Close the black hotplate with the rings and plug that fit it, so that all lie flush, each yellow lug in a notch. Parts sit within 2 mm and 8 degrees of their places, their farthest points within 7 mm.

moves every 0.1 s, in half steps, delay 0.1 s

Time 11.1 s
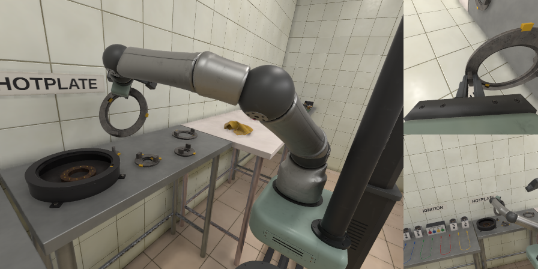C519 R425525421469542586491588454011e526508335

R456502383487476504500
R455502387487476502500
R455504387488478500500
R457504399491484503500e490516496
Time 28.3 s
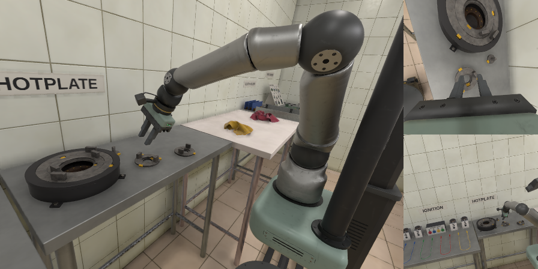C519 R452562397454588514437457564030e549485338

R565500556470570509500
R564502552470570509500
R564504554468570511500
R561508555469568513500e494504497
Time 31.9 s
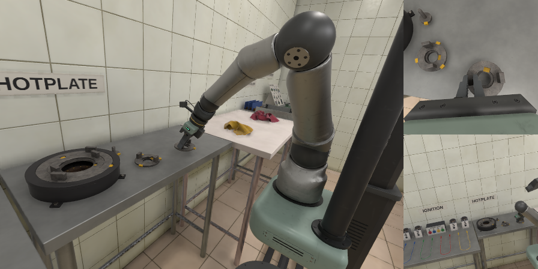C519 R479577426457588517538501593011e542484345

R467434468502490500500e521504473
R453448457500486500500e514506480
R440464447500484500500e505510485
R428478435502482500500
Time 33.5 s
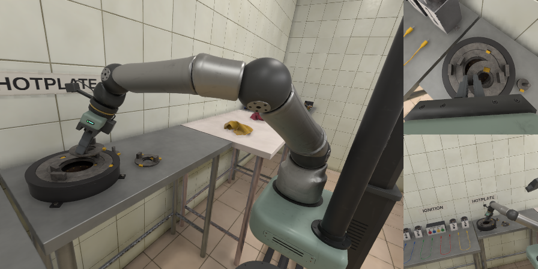C519 R412564367454588491482500598011e525505339

R478526486
R492520497
R498510500
hold
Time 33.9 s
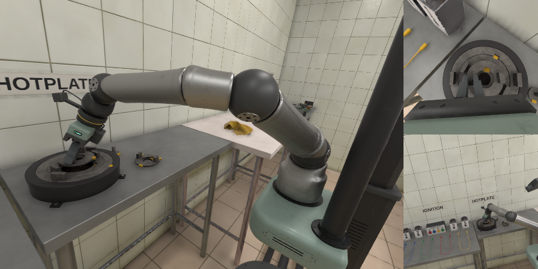C519 R408570364454588491482501598011e521510339

R502498500502500500500
R502496502
hold
R500504502
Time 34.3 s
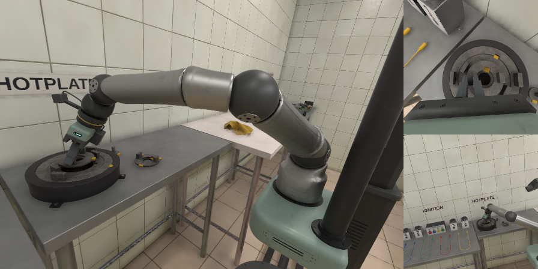C519 R408571364454588491482500598011e521511339

R502512500502498500500
R502514500
R502510500
R502508502
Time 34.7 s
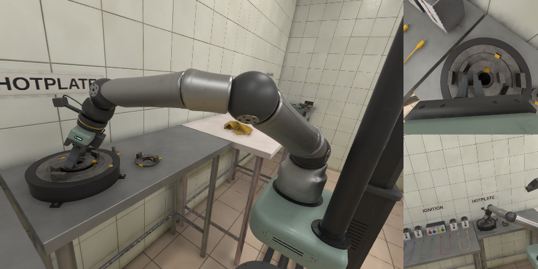C519 R408573364454588491481500598011e520511339

R500508502
R500508502
R500506502
hold
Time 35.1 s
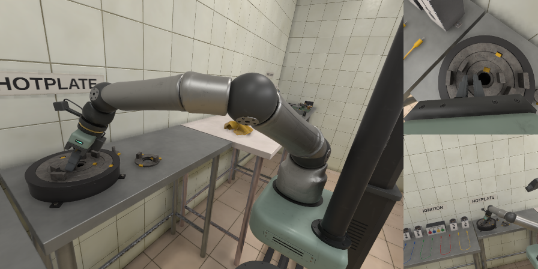C519 R408576364454588491481500598011e520512339

R500502500
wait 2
R500502502500500500511
R500500502
hold
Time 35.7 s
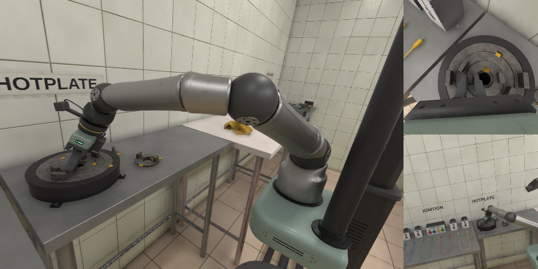C519 R408576364453588492482500598022e520512339

hold
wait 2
R502490498
R506476501
R511464508
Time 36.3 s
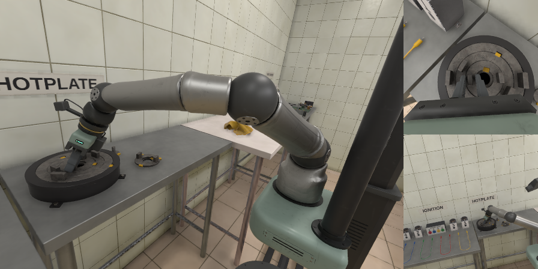C519 R408575364454588492481500598022e520512339

R511458516502496498500e507484505
R511460530512486492500
R510470546523476486508
R509480565532464481500
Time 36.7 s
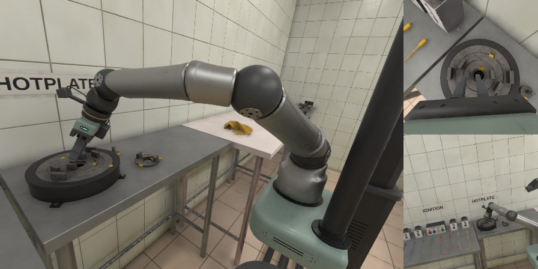C519 R411566368456590493476496597022e521508341

R507486576539454474500
R506494584540448466500
R505500588539444462500
R505506590535442461500
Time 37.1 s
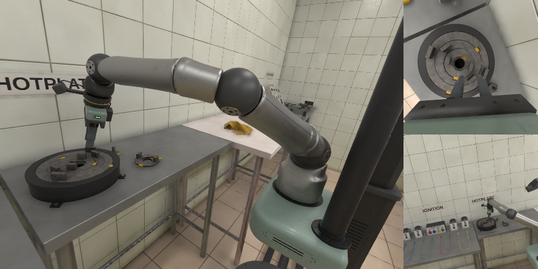C519 R413563384475596507444479580030e513511351

R507510589532444459500
R506518580525448460500
R506524570521454463500
R504532556513466470500
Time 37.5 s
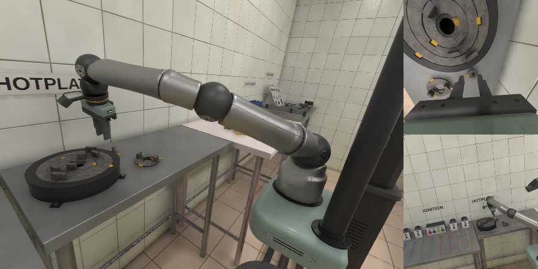C519 R414565403498597525411487543030e502521369

R505538541508478479500
R503536529504488490500
R504528515
R501516506
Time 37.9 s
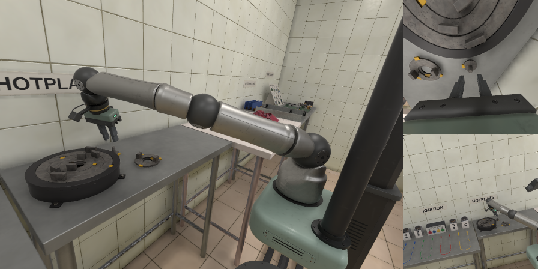C519 R415573413508594533403500525030e498529378

hold
hold
hold
R500500500
R500508502
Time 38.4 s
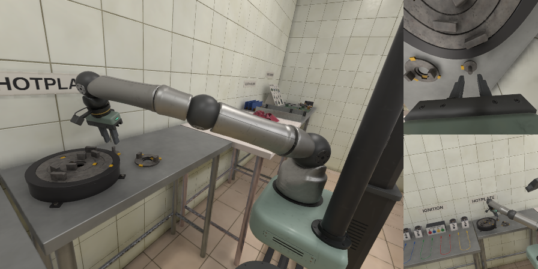C519 R415575414508594533403500525030e498529376

R501520504e496514489
R503530505e497516483
R501534504e498512487
R501528504500500500488
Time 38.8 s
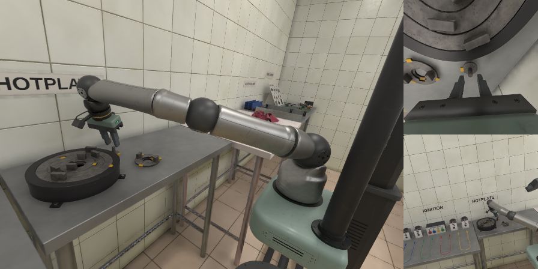C519 R415579415508594533403500525030e498531374

R502522500
R500514498
hold
R500502502
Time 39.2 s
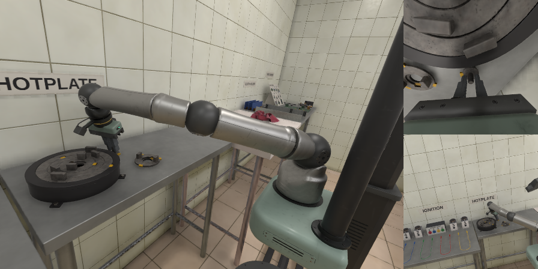C519 R416584415508594533403500525018e498533373

R500500502500502500482
R500500500
hold
hold
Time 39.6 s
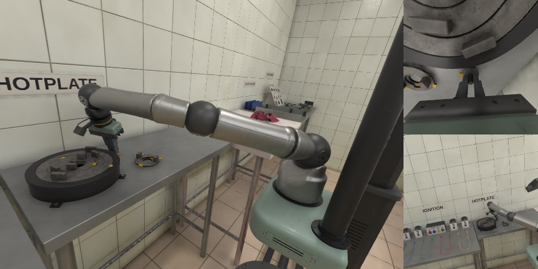C519 R416584415509594533403500526012e498533373

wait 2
R500490500
R500478500500498500500
R500464498500494500500
R499454494500486500500
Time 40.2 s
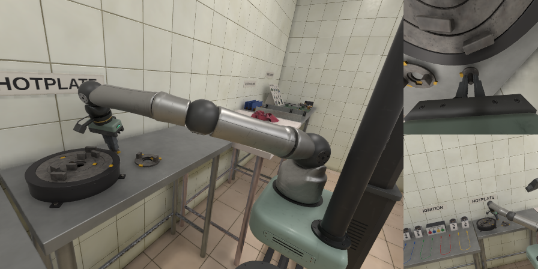C519 R416581415508594533403500525012e498532373

R497452491500466500500
R496458489502446500500
R496466487502436500500
R496470485500432500500e532450455
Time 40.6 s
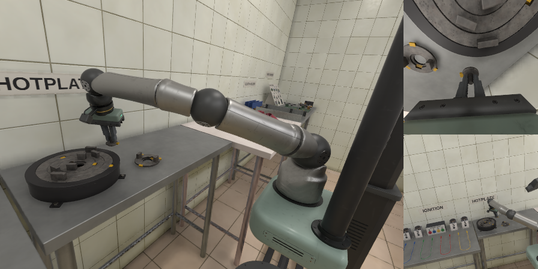C519 R415572413500594534400500500012e502524368

R497474481500432500500
R496474479500432500500
R494478477500432498500
R494482475500430500500
